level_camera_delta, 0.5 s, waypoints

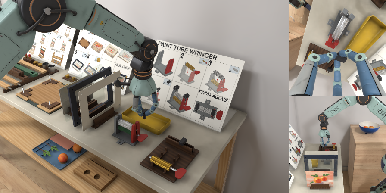R -4 565 818, 0 100 1, 59 -1 81, 11, tips 0 -11 144, 13 5 145, -14 6 145. Base. Camera 697, 0 52 85, 100 0 0

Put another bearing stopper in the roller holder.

R595540467501500498522t500527481i458483461m540481463
